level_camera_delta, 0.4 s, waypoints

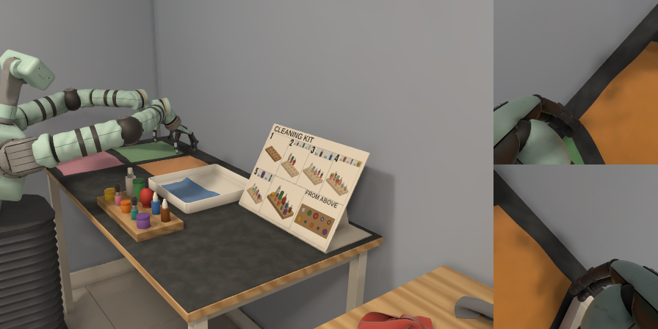R -241 555 1843, 0 100 0, 82 0 57, 50, tips 13 8 104, 18 70 105, 4 71 105. L -353 555 2004, -1 100 0, -82 -1 -57, 50, tips 13 -8 104, 18 -71 105, 3 -71 105. Base. Camera 1461, 0 32 95, 100 0 0

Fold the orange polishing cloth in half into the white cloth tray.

R516557509500499500501t500500500i500500500m500500500 L515557509500500499501t500500500i500500500m500500500 B500500500
